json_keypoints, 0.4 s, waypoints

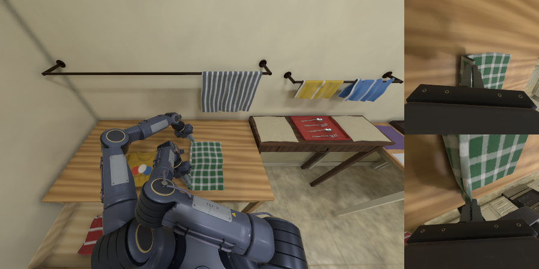R 332 77 887, -38 -41 -83, 0 -90 44, 2. L 637 76 886, 9 -44 -89, 0 -90 44, 3. Base. Head 0 49. Camera 52 2 1598, 66 0 -75, 0 -100 0
{"right": {"points": [377.2, 126.1, 986.8, 332.2, 87.2, 882.1, 332.2, 67.1, 891.9]}, "left": {"points": [626.5, 128.1, 993.0, 636.8, 65.3, 890.6, 636.8, 85.7, 880.6]}, "base": [0.0, 0.0, 0.000], "head": [0.000, 0.851]}

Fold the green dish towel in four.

{"right": {"points": [376.8, 161.8, 961.5, 332.0, 120.1, 857.9, 331.8, 102.3, 867.0]}, "left": {"points": [626.4, 164.6, 967.4, 636.5, 98.7, 866.9, 636.5, 121.2, 855.3]}, "base": [-0.1, 0.0, 0.000], "head": [-0.002, 0.851]}
